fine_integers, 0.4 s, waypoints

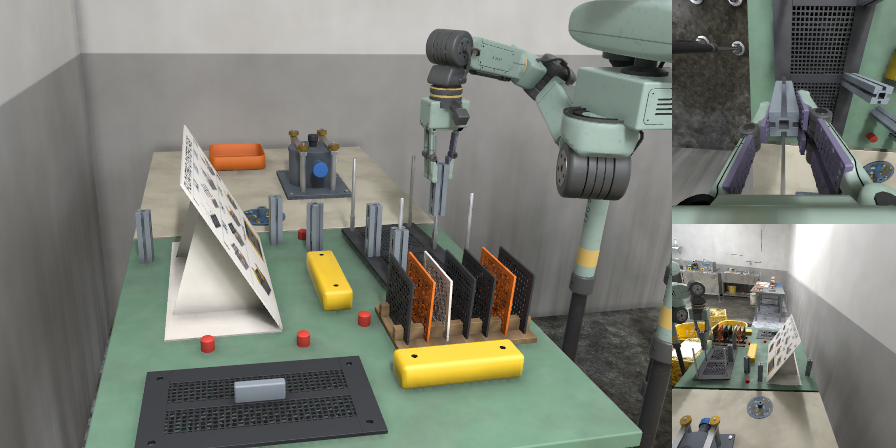R 458 -171 193, -1 0 -100, 100 8 0, 25. Base. Camera 930 1025 549, -20 -91 -35, -98 20 2
45830,-17083,19292,-21244,-23079,35,2529,0,0,0

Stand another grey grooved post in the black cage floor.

45830,-17083,17292,-21251,-23082,35,1548,2,1,1
